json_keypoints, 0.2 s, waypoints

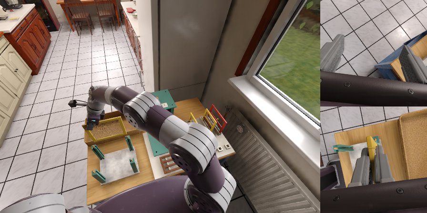R 485 200 1171, 0 47 -88, 100 -1 -1, 10. L 133 439 1120, 47 49 -73, 72 -69 0, 94. Base. Camera 16 -19 1765, 63 -19 -75, -29 -96 0
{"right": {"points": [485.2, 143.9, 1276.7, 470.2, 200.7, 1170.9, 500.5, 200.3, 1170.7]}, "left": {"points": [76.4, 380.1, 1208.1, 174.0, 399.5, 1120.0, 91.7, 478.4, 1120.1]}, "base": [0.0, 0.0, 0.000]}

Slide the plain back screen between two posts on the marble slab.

{"right": {"points": [484.4, 150.7, 1275.8, 473.8, 207.7, 1170.3, 493.8, 207.7, 1170.2]}, "left": {"points": [76.0, 379.7, 1208.3, 173.6, 399.2, 1120.3, 91.3, 478.1, 1120.4]}, "base": [0.0, 0.1, 0.000]}
